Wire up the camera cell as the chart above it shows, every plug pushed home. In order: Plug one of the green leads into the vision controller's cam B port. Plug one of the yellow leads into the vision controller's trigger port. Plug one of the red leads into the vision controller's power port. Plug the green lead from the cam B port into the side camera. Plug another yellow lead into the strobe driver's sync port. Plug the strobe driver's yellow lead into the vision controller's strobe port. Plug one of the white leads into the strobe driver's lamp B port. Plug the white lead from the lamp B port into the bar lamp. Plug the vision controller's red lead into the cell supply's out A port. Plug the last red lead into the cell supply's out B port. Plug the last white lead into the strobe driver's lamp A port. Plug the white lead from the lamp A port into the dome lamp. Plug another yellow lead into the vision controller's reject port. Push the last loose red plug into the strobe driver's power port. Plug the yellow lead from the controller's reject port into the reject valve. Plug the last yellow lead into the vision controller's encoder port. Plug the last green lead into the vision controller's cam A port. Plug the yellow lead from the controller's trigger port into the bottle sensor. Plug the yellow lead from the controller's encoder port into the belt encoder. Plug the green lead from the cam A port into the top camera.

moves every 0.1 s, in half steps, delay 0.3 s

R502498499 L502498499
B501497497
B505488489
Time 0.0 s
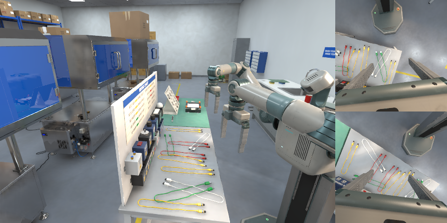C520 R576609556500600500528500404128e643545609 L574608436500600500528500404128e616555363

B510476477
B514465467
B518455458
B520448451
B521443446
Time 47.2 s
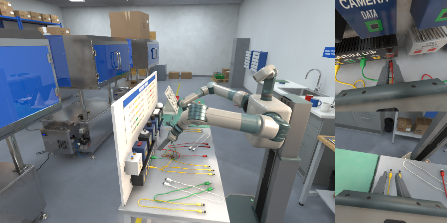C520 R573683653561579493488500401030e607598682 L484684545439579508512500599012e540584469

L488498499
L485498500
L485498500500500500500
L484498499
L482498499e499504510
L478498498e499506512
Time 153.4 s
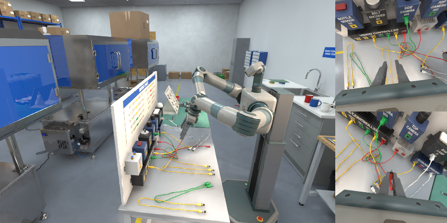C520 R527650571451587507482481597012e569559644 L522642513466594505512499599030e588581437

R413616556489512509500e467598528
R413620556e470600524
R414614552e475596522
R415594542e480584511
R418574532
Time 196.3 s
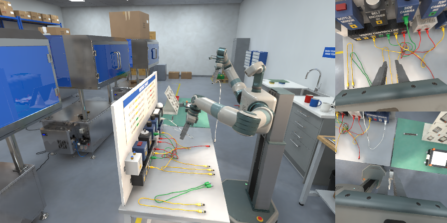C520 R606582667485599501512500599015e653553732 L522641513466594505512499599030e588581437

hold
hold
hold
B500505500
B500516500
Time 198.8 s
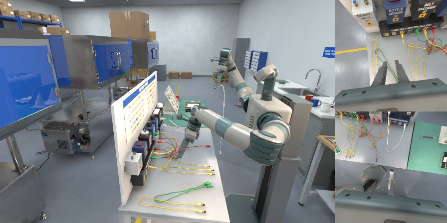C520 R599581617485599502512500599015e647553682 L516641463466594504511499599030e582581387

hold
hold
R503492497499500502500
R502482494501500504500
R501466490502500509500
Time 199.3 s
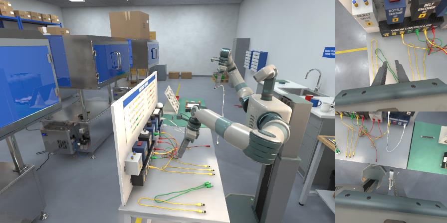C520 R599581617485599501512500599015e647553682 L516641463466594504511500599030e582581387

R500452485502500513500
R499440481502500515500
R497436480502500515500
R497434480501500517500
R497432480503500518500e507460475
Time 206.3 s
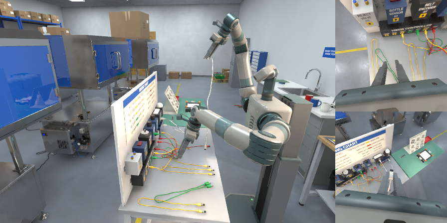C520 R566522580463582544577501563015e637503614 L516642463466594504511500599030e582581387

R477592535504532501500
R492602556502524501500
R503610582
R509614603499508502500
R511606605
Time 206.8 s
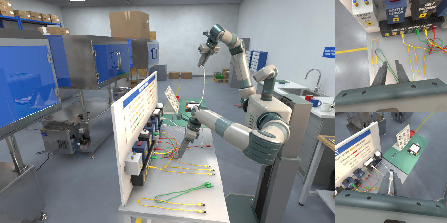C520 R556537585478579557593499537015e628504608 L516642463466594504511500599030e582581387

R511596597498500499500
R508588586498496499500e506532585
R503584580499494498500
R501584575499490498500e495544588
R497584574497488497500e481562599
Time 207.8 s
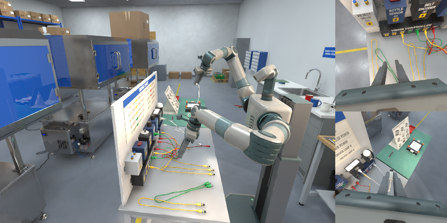C520 R556574616478579557593499536015e627518644 L516642463466594504511500599030e582581387

R502590584500496500500e496590593
R483606578498476499500e499608602
R458624565494452498500
R433632543496428499500e504646607
R417634519498414501500
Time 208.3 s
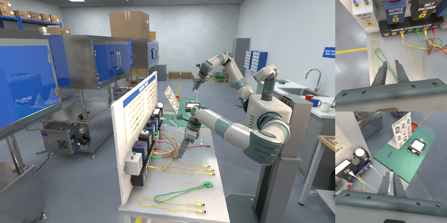C520 R556593634477580556592499539015e627532661 L516642463466594504511500599030e582581387

R408634502501414504500
R404636493502420507500
R406640487502432507500e483596537
R409644484503444505500e467578520
R413646483501454504500e456568508
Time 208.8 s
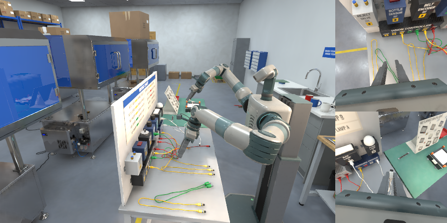C520 R543619642457581539567500575015e627558680 L516641463466594504511500599030e582581387

R415648483501460504500e444564498
R416650481499464504500
R415648483499466502500
R415642485499470502500e431590488
R412630489499474504500e435600487
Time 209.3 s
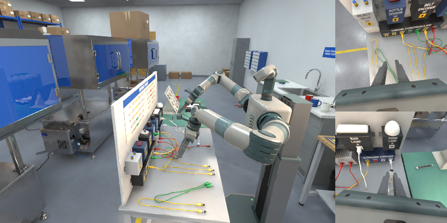C520 R524648640443580521534499594015e621574685 L516641463466594504511500599030e582581387

R412608493499480504500e437590481
R413582499e440564476
R425554501501492504500e444536471
R439534501e454522474
R462516501
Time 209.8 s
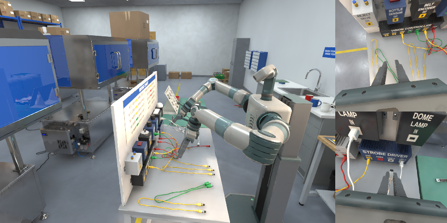C520 R507676638440579510515500599015e608590682 L516641463466594504511500599030e582581387

hold
hold
R498498499
hold
hold
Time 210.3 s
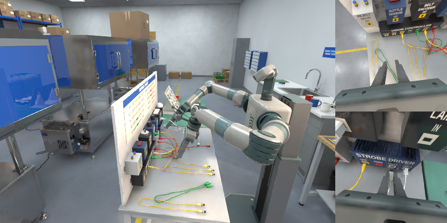C520 R496683638438578508512500599015e601595679 L516641463466594504511500599030e582581387

hold
hold
hold
R498498501498500499500
R493498502
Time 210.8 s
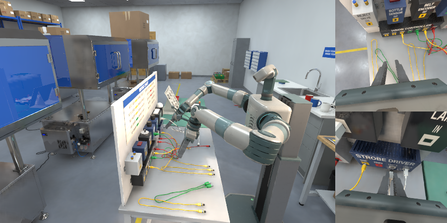C520 R495683638438578508512500599015e600595678 L516641463466594504511500599030e582581387

R489498503
R489498503
R489498503
R489498501
R491498502
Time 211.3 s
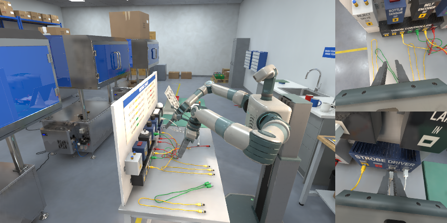C520 R494683638439579507512500599015e600595678 L516641463466594504511500599030e582581387

R491498502
hold
hold
hold
hold
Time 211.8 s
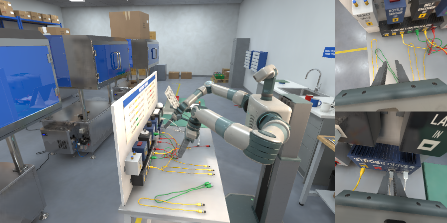C520 R492683639439579507512500599015e599595677 L516641463466594504511500599030e582581387

R494498500
R491498502
R489498501
R485498502
R482498503
R478500504
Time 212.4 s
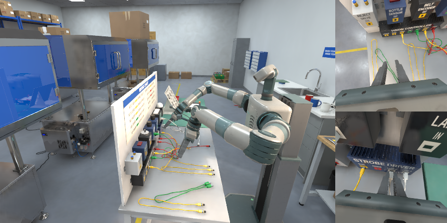C520 R492683639439579507512500599015e598595677 L516641463466594504511500599030e582581387

hold
R487498502
R493498502
R500498500
R504498501
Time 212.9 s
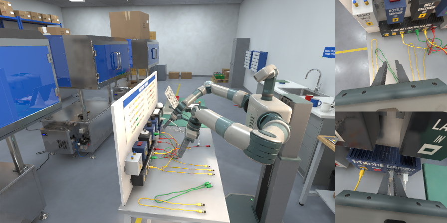C520 R490683639440579507512500599015e597595676 L516641463466594504511500599030e582581387

R506498500
hold
hold
hold
R504498499500500500515
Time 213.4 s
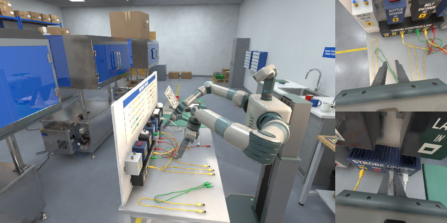C520 R490683639438579507512500599015e597596676 L516642463466594504511500599030e582581387

hold
R504498499
hold
hold
hold
R502496499 L502500499500502500500
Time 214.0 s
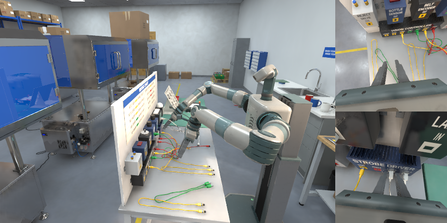C520 R491683639438578507512500599030e598596677 L516641463466594504511500599030e582581387

R511486499 L505502497497508497500
R521470498e511480505 L508508494493518494500
R544448505501496496500 L512518487487538488500
R567432512502488494500 L516528482482558482500
R592434527503472488500e594476550 L522536475479576479500
R615448536505452483500e618490560 L525542472478588475500
R636468519504432478500 L526544470481594473500
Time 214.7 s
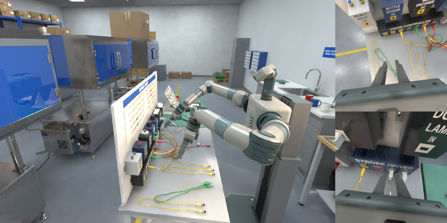C520 R493680639439579507512500599030e600593678 L517643462469595504520502598030e582581387

R651482490502418478500 L526546468483596472500
R655496454499410481500 L526546468488598471500
R653506426498408485500 L527546466492600471500e485516508
R645514403494410492500 L529546467496600470500
R637518388491414495500e544520513 L527546464501600469500
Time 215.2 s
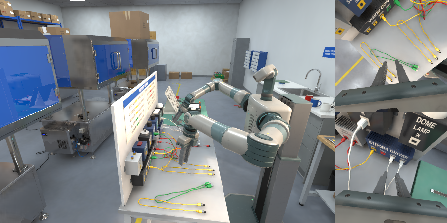C520 R513671644446584494485497599030e623591689 L520650457486599503566507574030e580585387

R628524377489420501500e527520508 L529546465505598468500
R616528369487426502500e505516504 L527544464511598470500
R604534360486434506500e482514497 L527546464515598469500
R593536354485440508500 L528544462520598468500
R580536357485450508500 L528544462524596467500
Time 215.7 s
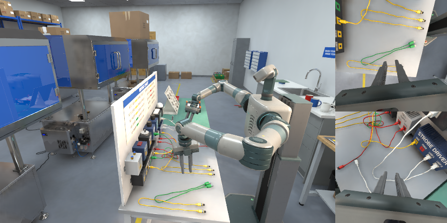C520 R544673625466587463428501569030e637596694 L526661450511599501599489509030e578589388

R567532365487458509500 L528544462528594469500
R549526391490468507500 L526544462532594468500
R534520420493478504500 L528544462534592468500e478532517
R520512454 L526542462539590468500e475534520
R511504476496494501500e481500494 L526542462543588467500e477536520
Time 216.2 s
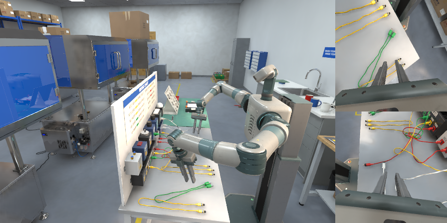C520 R561680598480581446407501536030e631598693 L531670443533595500578473444030e575595390

L523540463545582467500e477540520
L523536465544574471500e477536520
L519530472536558477500
L514520479526540483500
L507512490515522490500
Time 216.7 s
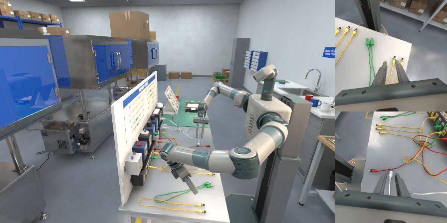C520 R565683588484579441404500527030e625599691 L536679435553585498524483404030e571602393

L504504495507512496500
L502500499
hold
hold
hold
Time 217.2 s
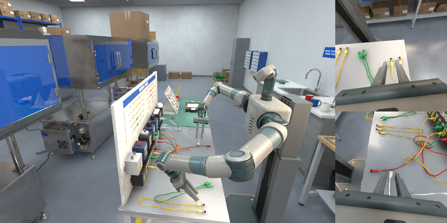C520 R565683588484579441404500527030e625599691 L538683431562579497496500400030e569607395

hold
hold
L501498498
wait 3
R500510494
R498524487e479522494
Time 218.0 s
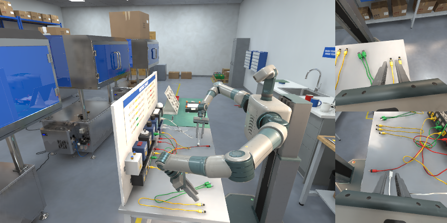C520 R565683588484579441404500527030e625599691 L538683431562579497495500400030e569607395

R496546478
R493560473
R495560476499502502500
R497550482
R500530492
hold
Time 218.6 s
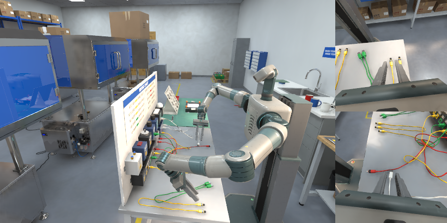C520 R564689585484579441404501526030e620603689 L538683431562579497495500400030e569606395

hold
hold
hold
hold
R502500501500500500470
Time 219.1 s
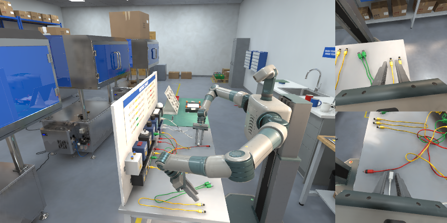C520 R563696583483579441404500527030e617607688 L538683431562579497495500400030e569606395

hold
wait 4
R502486501
R502468501
R497432503502502499500
R490402512503506497500e517452505
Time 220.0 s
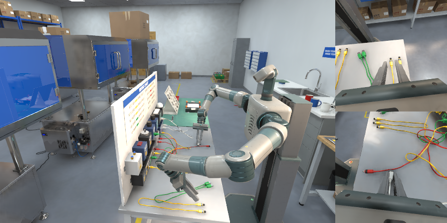C520 R563696583483579440404500527015e617607688 L538683431562579497495500400030e569606395

R474388532507520496500e524442505
R455388553510534493500
R435398579514548489500
R420406595514558489500
R412414608515566490500
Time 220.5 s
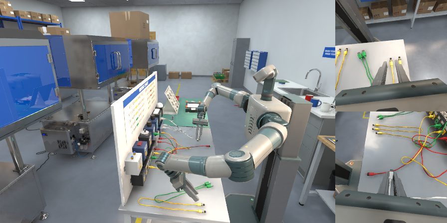C520 R562683585482580443405501531015e620600689 L538683431562579497495500400030e569607395

R407420612514570494500e511456499
R405426618511574497500e504460495
R402432619510576501500e501464496
R401440623507578504500e495474494
R399448624506578508500e488478492
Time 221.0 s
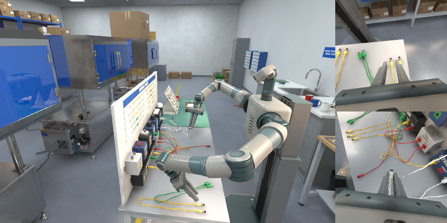C520 R546664603469586460424503565015e626591690 L538683431562579497495500400030e569607395

R398460628502580513500e484484491
R396468628501580519500
R395478623498576522500
R396484613498568522500
R397490588497550518500
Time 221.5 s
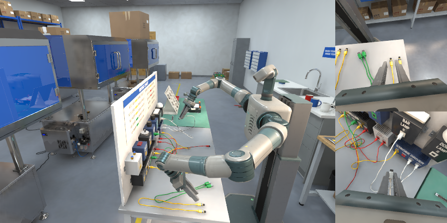C520 R528654625454587482462499592015e626586689 L538683431562579497495500400030e569606395

R400492562498532514500e444496477
R416496536500518508500e445492475
R436498519e452492478
R462500508
R482500503501500502500
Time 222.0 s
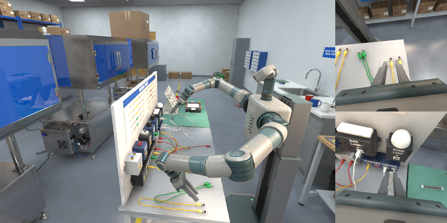C520 R505650648440580505509500600015e619586687 L538683431562579497495500400030e569606395

hold
R500498500
hold
hold
hold
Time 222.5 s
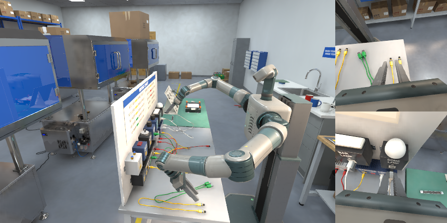C520 R497650650439579508512500599015e614585684 L538683431562579497495500400030e569606395

R496496501
R491496502
R487496502
R485498500
R485498502
R483498501
R482496503
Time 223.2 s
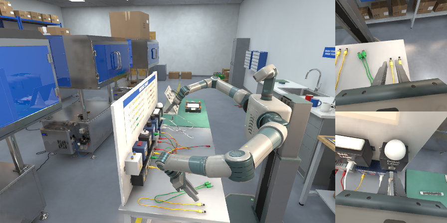C520 R496650651439579507512500599015e613585684 L538683431562579497495500400030e569606395

R479496502
R478496504
R478496504
R478498504
R487498502
